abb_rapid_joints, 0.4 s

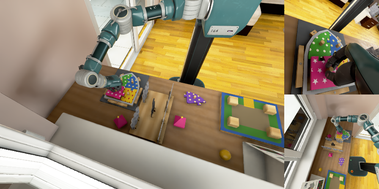R joints 92 71 -112 57 117 -107 -154, 393 -533 58, 0 -1 -100, -74 67 -1, 5, tips 15 35 124, 24 54 125, 6 57 125, -10 43 56, -22 42 51. Torso joints 565. Base. Camera 802 -299 669, -53 -11 -84, -12 99 -5
MoveAbsJ [92.2,71.2,-112.2,56.8,117.2,-106.8,-154.2], vmax, fine, tool0;
g_MoveTo 5.0;
Set_thumb [15.3,35.5,123.9];
Set_index [23.7,54.3,125.4];
Set_middle [5.5,56.6,125.2];
Set_ring [-9.8,43.0,55.7];
Set_little [-21.9,41.6,50.8];
Set_torso [565.1];
Set_base [0.0,0.0,0.0];

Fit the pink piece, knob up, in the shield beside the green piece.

MoveAbsJ [92.8,70.2,-114.4,55.1,118.5,-106.8,-155.8], vmax, fine, tool0;
g_MoveTo 0.0;
Set_thumb [16.0,45.9,120.6];
Set_index [22.1,48.5,123.4];
Set_middle [6.1,51.1,123.1];
Set_ring [-9.9,43.3,55.5];
Set_little [-21.6,41.6,50.8];
Set_torso [566.0];
Set_base [-0.1,0.0,0.0];
